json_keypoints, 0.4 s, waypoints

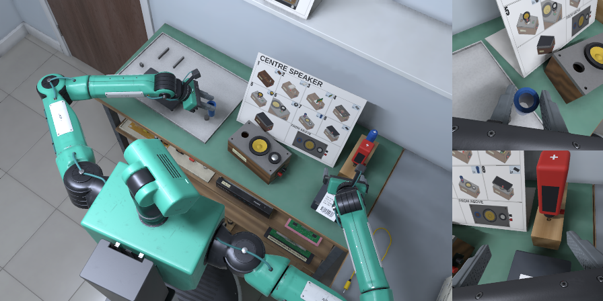R 496 -440 171, 75 14 -65, 19 -98 0, 110. L 588 93 154, 40 -61 -68, -84 -55 0, 36. Base. Camera -238 -324 1506, 43 19 -88, 41 -91 1
{"right": {"points": [405.8, -456.8, 249.2, 483.1, -375.8, 171.1, 508.0, -503.4, 171.8]}, "left": {"points": [539.5, 166.4, 235.9, 564.2, 77.4, 154.3, 611.2, 107.9, 154.5]}, "base": [0.0, 0.0, 0.000]}

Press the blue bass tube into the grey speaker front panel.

{"right": {"points": [405.8, -457.4, 249.0, 483.2, -376.4, 171.0, 508.1, -504.0, 171.5]}, "left": {"points": [482.9, 58.9, 270.3, 509.4, -29.2, 189.0, 552.5, -1.6, 189.4]}, "base": [0.0, -0.1, 0.000]}
